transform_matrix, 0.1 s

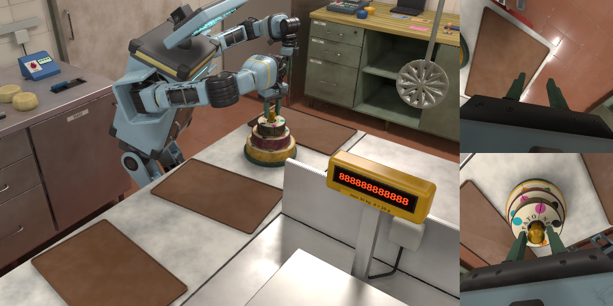R 461 -4 185, 0 0 -100, -61 -79 0, 41. L 425 384 211, 0 0 -100, 1 100 0, 44. Base. Camera 847 -1522 1003, -29 79 -54, 94 34 -1
right matrix: 0.790 -0.614 -0.004 0.461 -0.614 -0.790 0.001 -0.004 -0.004 0.002 -1.000 0.185; gripper: 0.041
left matrix: -1.000 0.013 0.000 0.425 0.013 1.000 0.000 0.384 0.000 0.000 -1.000 0.211; gripper: 0.044
base: 0.000 0.000 0.000

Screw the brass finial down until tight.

right matrix: 0.991 -0.131 0.004 0.461 -0.131 -0.991 0.002 -0.004 0.004 -0.002 -1.000 0.185
left matrix: -1.000 0.013 0.001 0.425 0.013 1.000 0.000 0.384 -0.001 0.000 -1.000 0.212
